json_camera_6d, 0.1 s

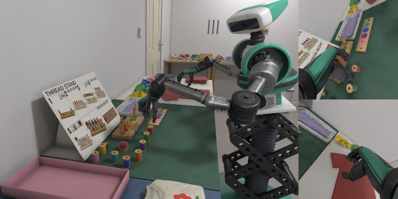R 238 -105 1628, -27 90 35, -92 -34 17, 47, tips 14 16 124, 21 78 125, 4 78 125, -13 78 122, -28 80 110. L 6 85 1111, -1 95 31, 47 27 -84, 50, tips 15 -14 124, 23 -79 125, 6 -79 125, -10 -40 66, -21 -39 59. Base. Camera 496, 1 -95 -30
{"right": {"position": [0.238, -0.105, 1.628], "rotation": [-0.273, 0.280, -0.920, -0.924, -0.344, 0.169], "gripper": 0.047, "thumb": [0.014, 0.016, 0.124], "index": [0.021, 0.078, 0.125], "middle": [0.004, 0.078, 0.125], "ring": [-0.013, 0.078, 0.122], "little": [-0.028, 0.080, 0.110]}, "left": {"position": [0.006, 0.085, 1.111], "rotation": [0.883, -0.138, 0.450, 0.470, 0.273, -0.839], "gripper": 0.050, "thumb": [0.015, -0.014, 0.124], "index": [0.023, -0.079, 0.125], "middle": [0.006, -0.079, 0.125], "ring": [-0.010, -0.040, 0.066], "little": [-0.021, -0.039, 0.059]}, "base": [0.000, 0.000, 0.000]}

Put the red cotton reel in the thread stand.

{"right": {"position": [0.238, -0.104, 1.629], "rotation": [-0.273, 0.280, -0.920, -0.924, -0.343, 0.170], "gripper": 0.047, "thumb": [0.015, 0.016, 0.124], "index": [0.021, 0.078, 0.125], "middle": [0.004, 0.078, 0.125], "ring": [-0.012, 0.079, 0.122], "little": [-0.028, 0.079, 0.110]}, "left": {"position": [0.005, 0.094, 1.112], "rotation": [0.887, -0.128, 0.444, 0.462, 0.271, -0.844], "gripper": 0.049, "thumb": [0.015, -0.015, 0.124], "index": [0.023, -0.078, 0.125], "middle": [0.006, -0.080, 0.125], "ring": [-0.010, -0.041, 0.066], "little": [-0.021, -0.039, 0.059]}, "base": [0.000, 0.000, 0.000]}
